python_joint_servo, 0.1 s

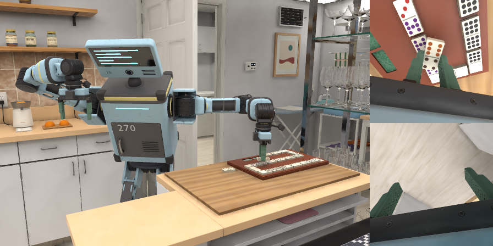R joints 148 42 -92 114 -60 98 -107, 396 -172 262, 0 0 -100, 0 100 0, 110. L joints 118 115 -90 110 90 -92 -91, 250 626 70, 0 0 -100, 100 8 0, 26. Torso joints 417. Base. Camera 1584 474 470, -97 -14 -18, -15 99 -1
right.servo_j([2.587, 0.741, -1.609, 1.991, -1.042, 1.712, -1.862])
right.gripper.move(0.110)
left.servo_j([2.061, 2.009, -1.572, 1.914, 1.564, -1.611, -1.583])
left.gripper.move(0.026)
torso.move(0.417)
base.move(0.000, 0.000, 0.000)

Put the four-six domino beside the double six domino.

right.servo_j([2.588, 0.741, -1.608, 1.991, -1.042, 1.712, -1.861])
left.servo_j([2.061, 2.180, -1.570, 2.018, 1.569, -1.615, -1.379])
left.gripper.move(0.015)
